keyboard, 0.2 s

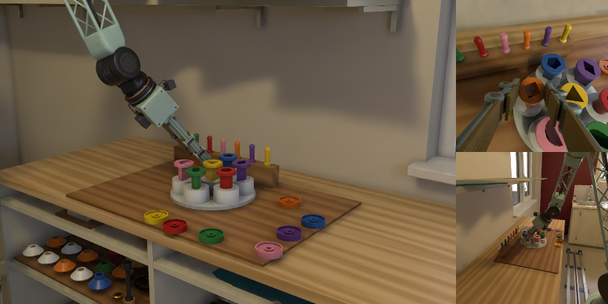R -88 430 1519, 57 76 30, 47 0 -89, 49. Base. Camera 1423, 0 27 96, 100 0 0

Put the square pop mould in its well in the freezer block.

> z13
